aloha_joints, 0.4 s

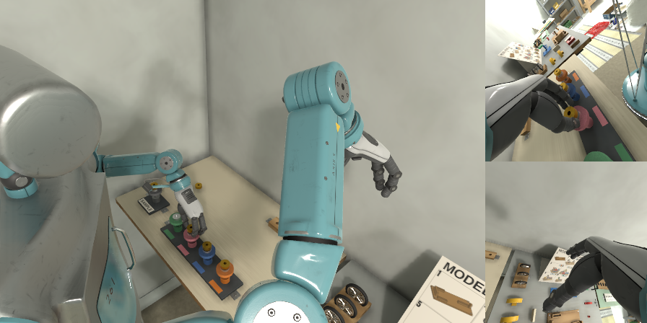R joints 102 6 -55 75 51 -108 53, 552 -30 1295, 0 0 -100, 100 0 0, 96, tips 15 -12 123, 21 106 124, 4 106 125. L joints -25 43 17 126 71 -71 -46, 288 312 891, 0 0 -100, -55 83 0, 29, tips 15 -21 125, 24 -64 126, 7 -66 125. Torso joints 371. Base. Camera 261 -416 1670, 19 79 -59, 98 -22 3
[-0.428, 0.742, 0.293, 2.196, 1.245, -1.241, -0.800, 0.30, 0.015, -0.021, 0.125, 0.024, -0.064, 0.126, 0.007, -0.066, 0.125, 1.782, 0.100, -0.960, 1.304, 0.896, -1.891, 0.928, 1.00, 0.015, -0.012, 0.123, 0.021, 0.106, 0.124, 0.004, 0.106, 0.125, 0.371, 0.000, 0.000, 0.000]

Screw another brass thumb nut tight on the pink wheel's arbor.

[-0.381, 0.669, 0.278, 2.215, 1.083, -1.230, -0.595, 0.44, 0.015, -0.017, 0.124, 0.024, -0.075, 0.126, 0.007, -0.074, 0.125, 1.780, 0.101, -0.960, 1.304, 0.896, -1.890, 0.928, 1.00, 0.015, -0.012, 0.123, 0.021, 0.106, 0.124, 0.004, 0.106, 0.125, 0.371, 0.000, 0.000, 0.000]
